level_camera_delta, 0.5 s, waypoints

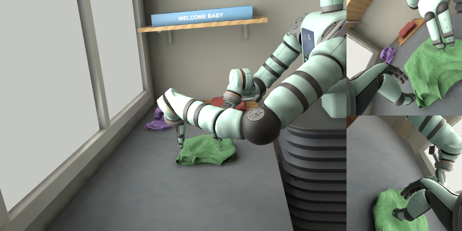R 140 427 990, 0 100 1, -81 0 -59, 36, tips 13 15 104, 18 63 106, 4 64 105. L -10 435 982, 1 100 4, -2 4 -100, 36, tips 12 -15 104, 18 -64 105, 4 -64 105. Base. Camera 1290, -3 32 95, 100 9 0

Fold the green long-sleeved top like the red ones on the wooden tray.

R493559486500504500499t500500500m500500500 L503551511496500501501t500500500i500500500m500500500 B500500500
